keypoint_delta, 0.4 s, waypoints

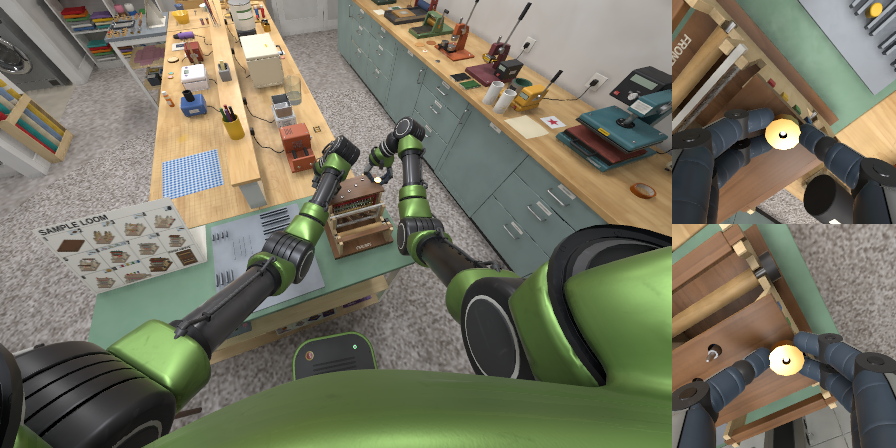R 166 679 622, 2 100 0, 99 -2 -11, 17, tips 0 -18 144, 12 16 146, -12 17 146. L -35 679 556, 2 100 -1, -86 2 50, 17, tips 0 19 144, 12 -16 145, -12 -15 145. Base. Camera 899, 0 85 52, 100 0 0

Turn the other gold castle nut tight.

R501499501514499499479500498t500517493i500485495m500485495 L500498501514500493481501507t500478490i500518493m500517494 B500500500
